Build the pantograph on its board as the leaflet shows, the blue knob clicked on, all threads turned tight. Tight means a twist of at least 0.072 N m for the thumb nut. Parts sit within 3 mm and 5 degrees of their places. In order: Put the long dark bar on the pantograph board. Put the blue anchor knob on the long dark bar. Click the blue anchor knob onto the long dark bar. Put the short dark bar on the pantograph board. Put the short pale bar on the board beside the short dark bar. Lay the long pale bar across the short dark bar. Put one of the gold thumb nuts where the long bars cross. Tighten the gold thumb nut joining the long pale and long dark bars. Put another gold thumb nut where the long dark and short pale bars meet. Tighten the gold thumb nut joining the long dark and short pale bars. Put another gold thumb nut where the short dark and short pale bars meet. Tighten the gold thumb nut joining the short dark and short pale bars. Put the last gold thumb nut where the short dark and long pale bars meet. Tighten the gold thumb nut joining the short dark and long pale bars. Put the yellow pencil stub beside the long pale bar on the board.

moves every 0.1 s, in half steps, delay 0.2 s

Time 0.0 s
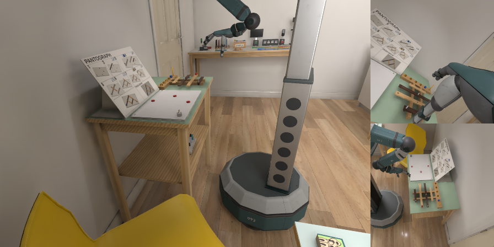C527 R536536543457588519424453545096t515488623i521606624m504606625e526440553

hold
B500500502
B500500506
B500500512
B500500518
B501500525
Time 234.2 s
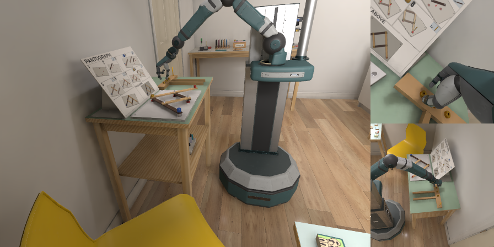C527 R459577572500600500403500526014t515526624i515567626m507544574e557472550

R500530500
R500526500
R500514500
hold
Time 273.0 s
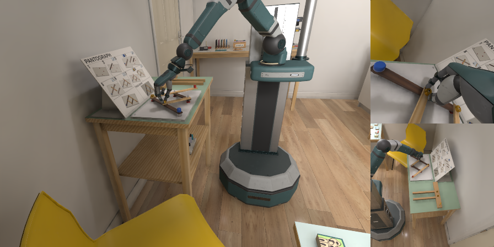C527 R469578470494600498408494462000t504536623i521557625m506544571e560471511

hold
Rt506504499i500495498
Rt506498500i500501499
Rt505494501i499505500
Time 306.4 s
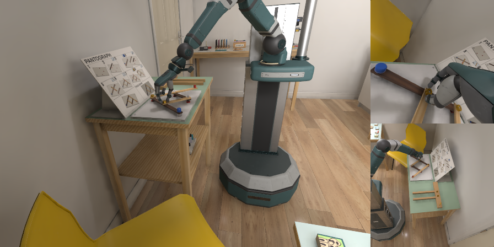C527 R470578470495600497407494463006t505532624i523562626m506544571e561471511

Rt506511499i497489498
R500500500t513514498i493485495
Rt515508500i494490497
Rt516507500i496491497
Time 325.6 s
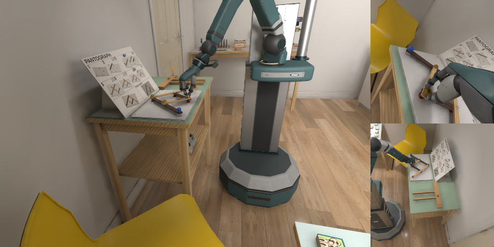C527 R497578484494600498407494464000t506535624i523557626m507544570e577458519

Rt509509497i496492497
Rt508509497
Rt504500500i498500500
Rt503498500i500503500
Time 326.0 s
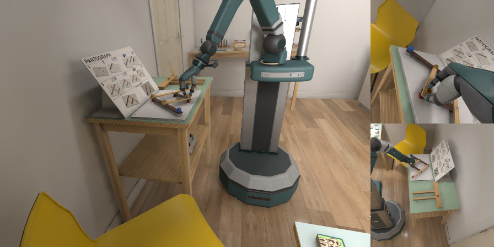C527 R497578484494600498407494464004t513532625i516559626m507544570e577458519

Rt502496500i499505500
Rt499497500i501504500
Rt493498500i506502500
Rt488502500i511498500
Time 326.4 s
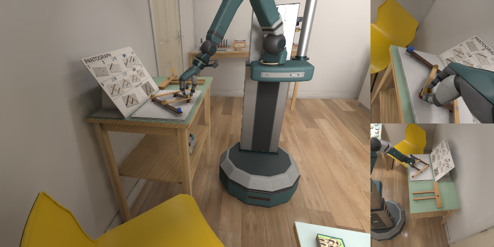C527 R497578484494600498407494464010t516529625i515563626m507544571e577458519

Rt487506500i512494500
Rt492507499i508493499
Rt499509499i501492499
Rt506510499i496490498
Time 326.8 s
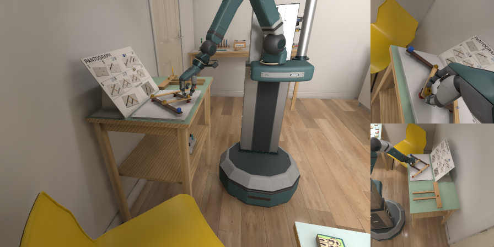C527 R497578484494600498407494464006t504531625i527561626m507544570e577458519

Rt508510499i495490498
Rt508505500i496494498
Ri496494498
Rt508505499i495494498
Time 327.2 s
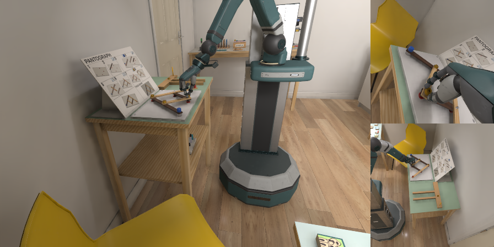C527 R497578484494600498407494464000t505537624i526555626m507544570e577458519

Rt509505498i495494497
Rt510506498i495494497
Rt510507498i495493497
Rt510508497
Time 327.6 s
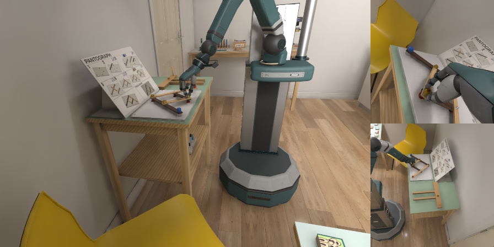C527 R497578484494600498407494464001t507535625i522557626m507544570e577458519

Rt509509497
Ri499491497
Rt503499500i498502500
Rt502496500i498505500
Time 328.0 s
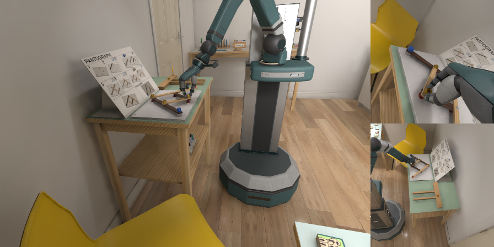C527 R497578484494600498407494464004t514532625i517559626m507544570e577458519

Rt501496500
Rt496497499i504502499
Rt490501500i509499500
Rt486505500i512496500
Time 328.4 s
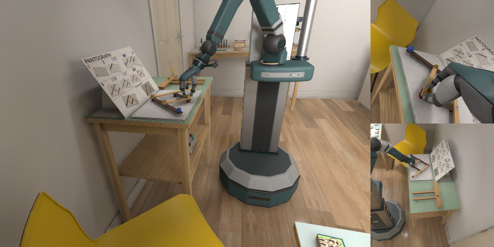C527 R497578484494600498407494464010t516529625i515563626m507544571e577458519

Rt489507500i510494500
Rt496508499i504493499
Rt504509499i498491498
Rt508510499i495490498
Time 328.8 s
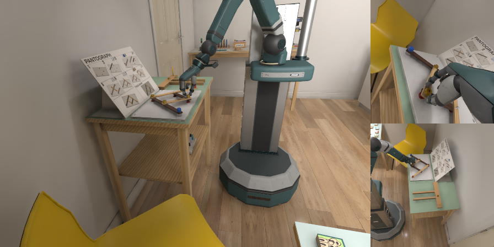C527 R497578484494600498407494464003t502533624i528559626m507544570e577458519

Rt508506500i495493498
hold
Rt508505499
Rt509505498i497494497
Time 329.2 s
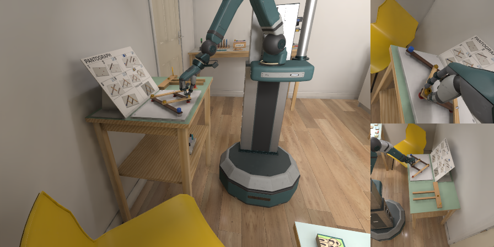C527 R497578484494600498407494464000t505537625i525556626m507544571e577458519

Rt510505498i496494497
Rt510506498i495494497
Rt510507498i495493498
Rt510508497i496492497
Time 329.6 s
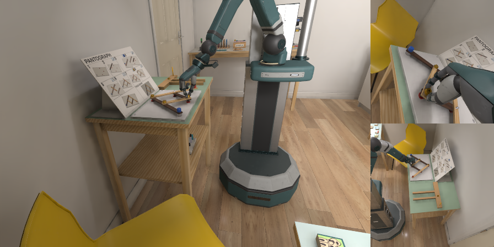C527 R497578484494600498407494464001t508534624i522557626m507544570e577458519

hold
Rt504499500i498500500
Rt502497500i498504500
Rt501496500i499505500
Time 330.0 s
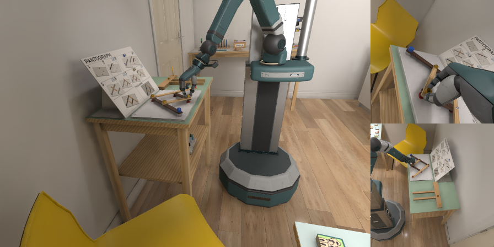C527 R497578484494600498407494464004t515532624i516559626m507544571e577458519

Rt498497500i502503500
Rt492499500i507501500
Rt487503500i511497500
Rt487506500i511494500
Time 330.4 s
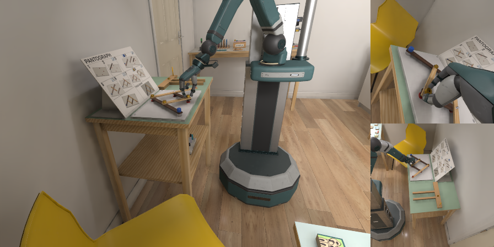C527 R497578484494600498407494464010t515529624i516564626m507544571e577458519

Rt493507499i506493499
Rt501509499i500492498
Rt507510499i496490498
Rt508509499i495491498
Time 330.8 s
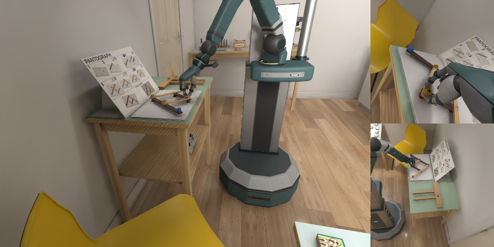C527 R497578484494600498407494464002t502534624i528558626m507544570e577458519

Rt508505500i496494499
hold
Rt508505499i496494497
Rt509505498i496494497
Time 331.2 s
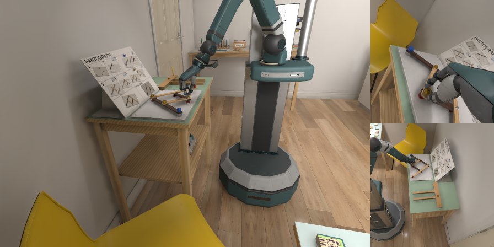C527 R497578484494600498407494464000t505537624i525556626m507544570e577458519

Rt510506498i495494497
Rt510507498i495493497
Rt510508498i495493497
Rt509509497
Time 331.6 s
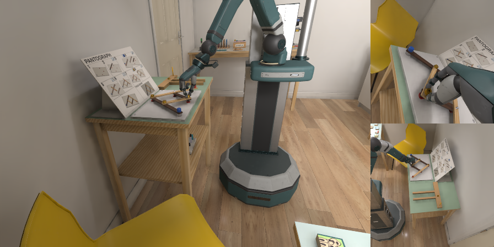C527 R497578484494600498407494464002t508534624i521558626m507544570e577458519

hold
Rt504498500i500502500
Rt503495500i500504500
Rt500495500
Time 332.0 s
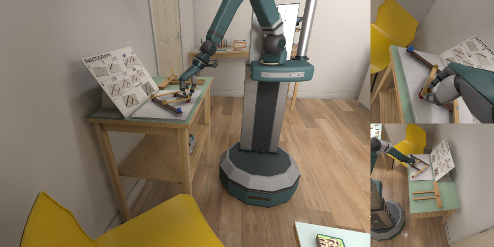C527 R497578484494600498407494464004t514533624i515560626m507544571e577458519

R500500500t495498500i505502500
Rt489502500i510498500
Rt486506500i512495500
Rt491507499i509493499
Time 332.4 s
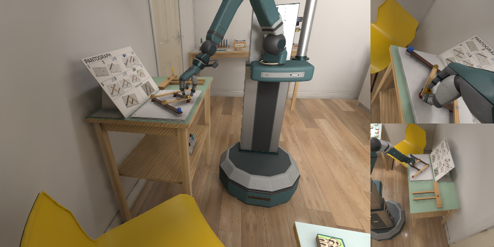C527 R497578484494600498407494464010t511528625i520564626m507544570e577458519

Rt498508499i503492499
Rt505509499i497491498
Rt507510499i494490498
Rt508506500i495494498
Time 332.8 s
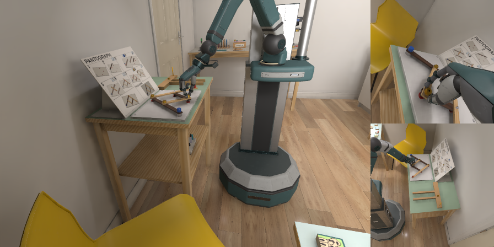C527 R497578484494600498407494464000t503536624i528556626m507544570e577458519

hold
Rt508505499i496495498
Rt509505498i496494497
Rt509506498i495494497
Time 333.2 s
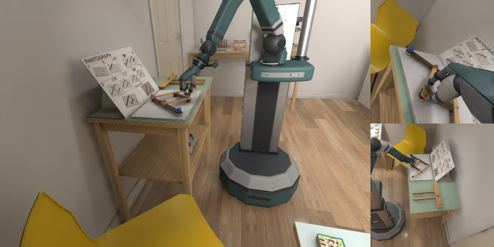C527 R497578484494600498407494464000t506536625i525556626m507544570e577458519

Rt509507497i495493497
Rt509508497
Ri497492497
Rt507509497
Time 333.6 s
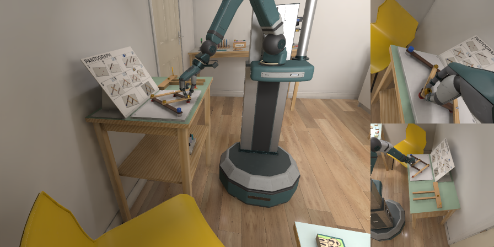C527 R497578484494600498407494464003t511533625i519559626m507544570e577458519

Rt503499500i499501500
Rt502496500i499504500
Rt501495500i500505500
R500500500t497497500i503503500
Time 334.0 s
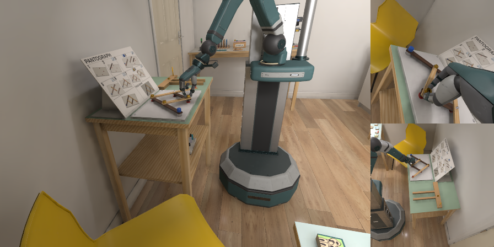C527 R497578484494600498407494464005t516532624i516560626m507544571e576458519

Rt491500500i508500500
Rt487504500i512496500
Rt488506500i511494500
Rt494507499i505493499
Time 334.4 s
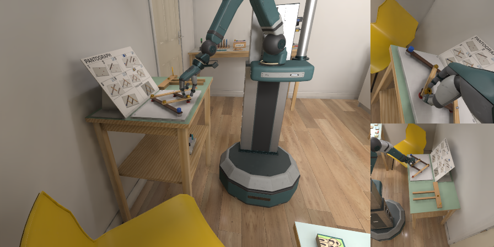C527 R497578484494600498407494464009t509529625i523563626m507544571e576458519

Rt502509499i499491498
Rt507510499i495490498
Rt509507500i495493499
hold
